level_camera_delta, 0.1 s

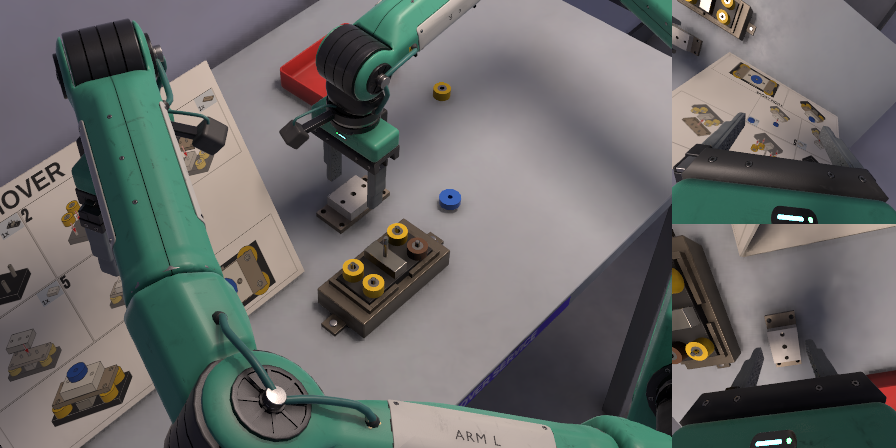R 10 1030 959, -1 100 0, -72 0 69, 63. L -210 822 716, 0 100 0, -42 0 -91, 110. Camera 1073, -1 76 65, 100 1 0

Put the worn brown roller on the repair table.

R509479486500479500471 L500500500500500500500
